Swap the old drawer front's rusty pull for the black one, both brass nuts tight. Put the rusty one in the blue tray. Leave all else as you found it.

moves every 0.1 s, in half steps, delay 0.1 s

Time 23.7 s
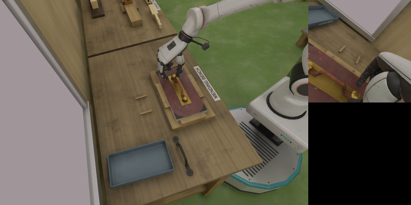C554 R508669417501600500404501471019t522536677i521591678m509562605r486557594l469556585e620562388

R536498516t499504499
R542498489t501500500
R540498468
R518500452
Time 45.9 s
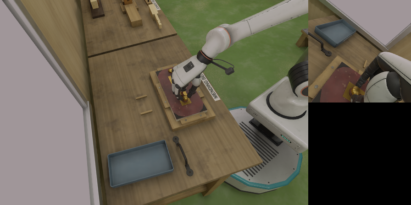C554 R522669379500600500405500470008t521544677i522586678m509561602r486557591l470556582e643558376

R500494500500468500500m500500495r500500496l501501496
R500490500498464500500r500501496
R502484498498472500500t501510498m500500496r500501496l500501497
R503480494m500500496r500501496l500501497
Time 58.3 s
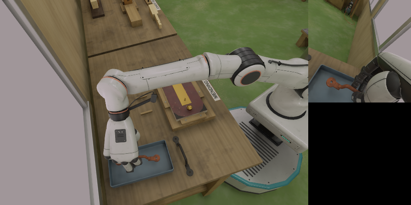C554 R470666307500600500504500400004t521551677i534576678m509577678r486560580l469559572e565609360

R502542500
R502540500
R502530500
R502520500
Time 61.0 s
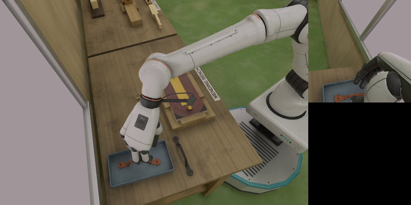C554 R487654310500600499448499415028t521542677i533591678m509591678r486557594l470556584e598571365

R571502512502550500500
R565506513502546500500
R559510512502542500500
R555518511504538501500
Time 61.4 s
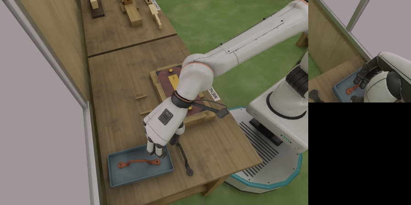C554 R502655313500600498419499441028t521542677i533591678m509591678r486557594l470556584e620561368

R549526508504534501500
R541536507504530499500
R531542507502524498500
R519544505502516500500
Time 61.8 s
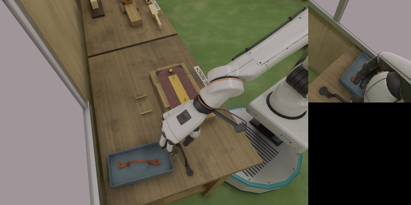C554 R513662315499600499406499467028t521541677i533591678m509591678r486557594l470556584e631559370

R512542502
R504528501502500498500
R500510502
hold
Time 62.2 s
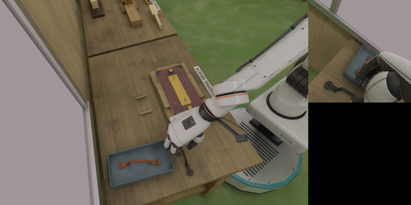C554 R515669316500600500404499472028t521541677i533591678m509591678r486557594l470556584e630559369

R502498500
hold
hold
R500516502500498500500
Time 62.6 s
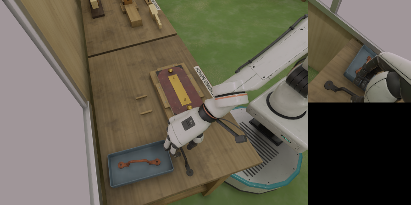C554 R515669315500600500404500472028t521541677i533591678m509591678r486557594l470556584e630559369

R500532502
R500536500500498500500
R500528500
R502514502
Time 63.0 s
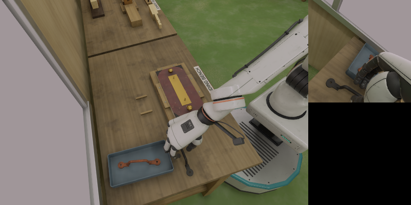C554 R515675315500600500405500470028t521541677i533591678m509591678r486557594l470556584e627560368

R502504502
hold
hold
Rt500504500i500496500m500497500
R502502500t500506500i500494500m500495500
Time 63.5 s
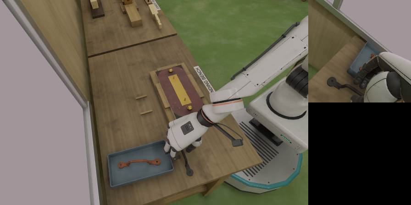C554 R515677315500600500405500470028t521542677i533591678m509591678r486557594l470556584e626560367

Rt500506500i500493500m500495500
R500502502t500506500i500493500m500495500
R500500502t500505500i500493500m500495500
R502502502t500505500i500493500m500495500
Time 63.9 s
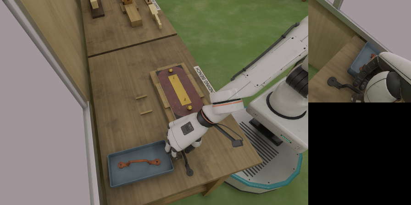C554 R515678316500600500405500470013t521549677i533582679m509584678r486557594l470556584e625560367

R502500500t500505500i500493500m500495500
Rt500500499i500498499m500495500
Rt500500499m500494499
Rt501510497i499493497m500497498r500500499
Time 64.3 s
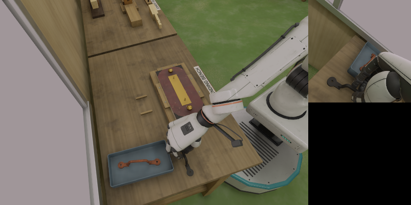C554 R515678315500600500405500470007t521550677i534578679m509579679r486557594l470556584e625560367

Rt502519495i498490497m499496497r500500496l500500496
Rt502524493i498488497m499494496l501500496
R502496502m499492496r500500496
R502484502r500500496l501501496
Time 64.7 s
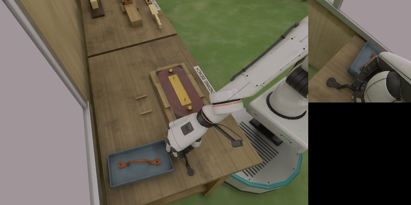C554 R515678315500600500405500470005t521552677i534577679m509579678r486557590l470556581e625560367

R500470502t503521493r500500496
R500452502r500501496l500501497
R501438506r499501496l500501497
R501430520
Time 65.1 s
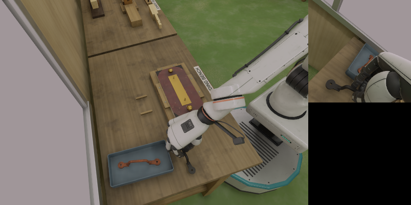C554 R515670316499600500405499470004t520552677i535576679m509579678r486557585l470557577e630559369

R502430539r499501496l500501497
R502440559
R503450578r500502497l500501498
R503462592
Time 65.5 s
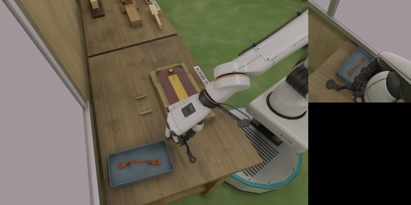C554 R515657326499600500405499470004t520552677i535576679m509579678r486558581l469558573e639558374

R504472598500502498500
R504484600t504521493r499502499
R503490604
R503496602
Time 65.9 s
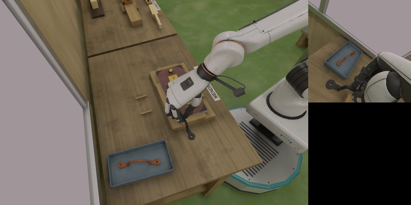C554 R516651347499600499404499471004t521552677i535576679m509579678r486560580l469559573e645558375

R503498604
R503498602
R503500602
R503500594
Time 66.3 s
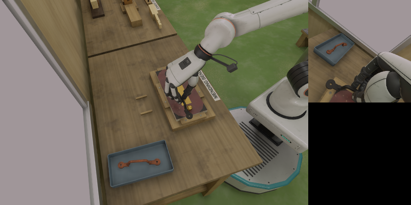C554 R516651370499600499404499471004t521552677i535576679m509579678r485561580l469559573e645558375

R504502588
R503506578
R503510565500500498500
R501516555
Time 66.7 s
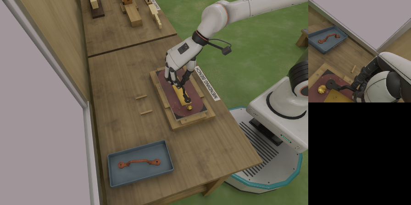C554 R517652388499600499404499471004t521552677i535576679m509579678r485561580l469559573e641558376

R501522543
R502528525
R502524511
R502514502t504521493i496488495
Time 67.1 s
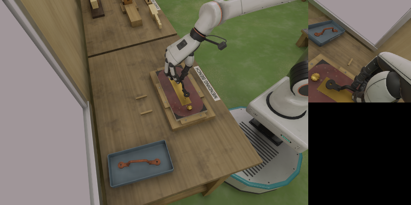C554 R517657396500600499404500471004t521552677i535576679m509579678r485561580l469559573e638558378

hold
hold
R501502496502512500500
R499508494502520500500
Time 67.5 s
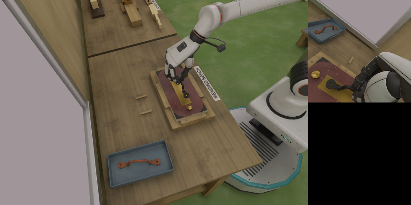C554 R517658396500600500404500472004t520552677i533577679m509579678r485561580l469559573e638558377

R499506494502514500500
R500500498
hold
hold
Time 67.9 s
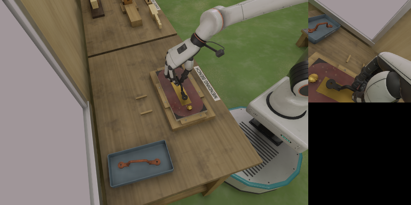C554 R517659396500600501402500480004t520552677i533577679m509579678r485561580l469559573e639558377

hold
R502502498
R504504499500498500500
R502506498
R502508500
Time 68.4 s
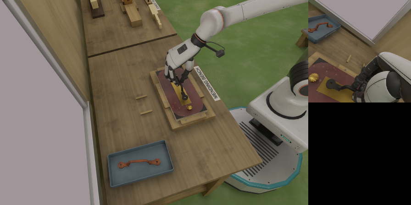C554 R517660395500600501402500480004t520552677i533577679m509579678r485561580l469559573e639558377

R502508500
R500508500
R500508498
R502508498
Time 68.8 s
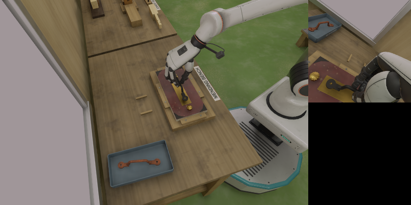C554 R517662395500600501402500479004t520552677i533577679m509579678r485561580l469559573e638558377

R502508500
R500508500
R500508500
R500506500
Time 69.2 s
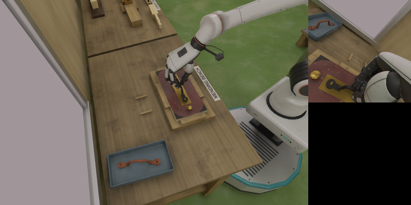C554 R517665395500600501402500480004t520552677i533577679m509579678r485561580l469559573e637558378

R502504500
hold
hold
hold
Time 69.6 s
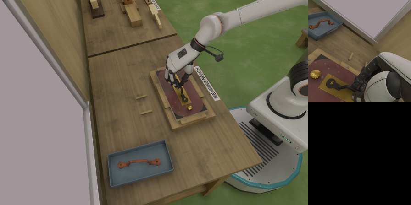C554 R517665395500600501402500480007t520550677i534577679m509579678r485561580l469559573e637558378

Rt502511497i499494498m500495498
R500502498t501500500i500499500m500499500
Rt500499500i500501500m500501500
R500500498t500499500i500502500m500502500
R502498500t500499500i499502500m500503500
R502494500t500498500i500503500m500503500
R500486500t501493499i500510499m500508500r500500504l501498503
R500476498t501489499i500515499m500512500r500499506l501497505
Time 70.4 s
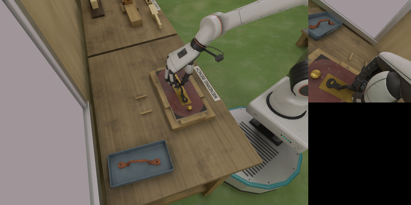C554 R517665395500600501402500480012t520548677i533580679m509583678r485561580l469559573e638558377

R503468494500498500500t501489500i500514500m500512500r501495507l501497508
R505466485t500494500i500508500m500507500r500498507l500499505
R512472463500496500500r500501505
R520478442500494500500r500501505l501500502
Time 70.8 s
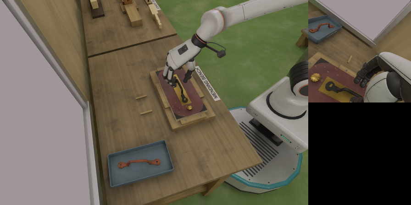C554 R518658393500600500402500478037t521537677i533595678m509596678r486557589l469556580e642558376

R524488429500494500500l501500502
R525496425498494500500l501500502
R524504427498494498500r500499502l500500502
R521510435
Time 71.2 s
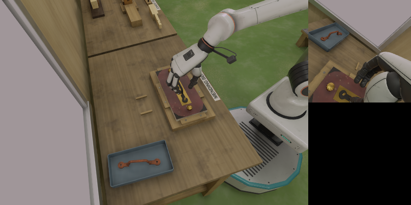C554 R523656377500600501403500474037t521537677i533595678m509596678r486558593l470556583e650558374

R517518448498496500500l501500502
R515524460l501500501
R508528475498496500500
R504528488
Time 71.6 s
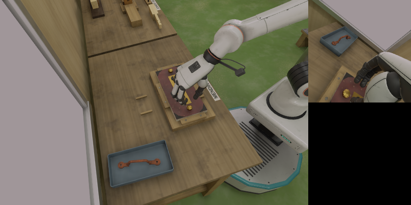C554 R527661366500600501404500472037t521537677i533596678m509596678r486557594l470556585e652558375

R503518496
hold
hold
hold
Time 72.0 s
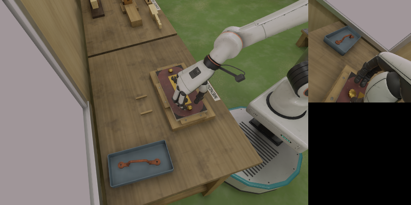C554 R527664366500600500404501471037t521537677i533596678m509596678r486557594l470556585e651558375

hold
hold
hold
R498500500
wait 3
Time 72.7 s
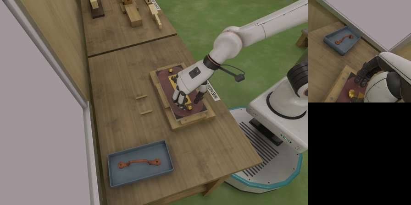C554 R526664366500600500404500471037t521537677i533596678m509596678r486557594l470556585e650558375

Rt500498501i500503501m500499499
Rt500487502i499516503m499488492
Rt500469503i495534503m498473469
Rt500457499i490543498m499471448
Rt501461496i491535495m501484445
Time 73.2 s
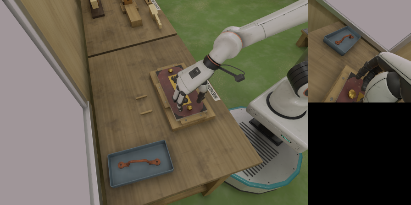C554 R527664366500600500404500471070t521507680i528630681m507568645r486557594l470556585e650558375

Ri493518495m502494462
Ri497506498m501499484
Rm501498493
hold
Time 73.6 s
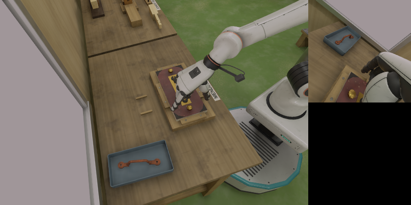C554 R527664366500600500404500471099t522484675i522647677m509563607r486557594l470556585e650558375

R500502500t500505501i500493501
R500506500t500511502i500488502
R502510500t500513501i500488501
R502510500t500513500i500495498
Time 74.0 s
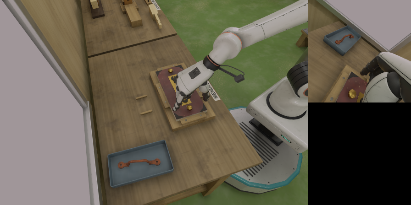C554 R527666366501600500404500471081t522495677i522633680m509562605r486557594l470556585e650558375

R502510502t500510500
R500510502t500511500i500495499
R500510500500500502500t500512500i500490500
R502510500t500510500i500487500
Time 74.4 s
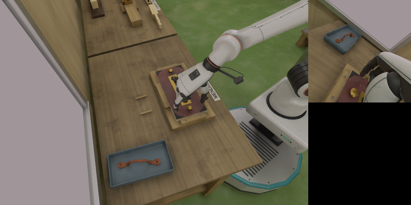C554 R526668366500600500404500471063t522509677i522626678m509562605r486557594l470556585e649558375

R502510500t500510500i500488500
R500510500t500509500i500488500
R500510500t500509500i500488500
R502510500t500509500i500488500
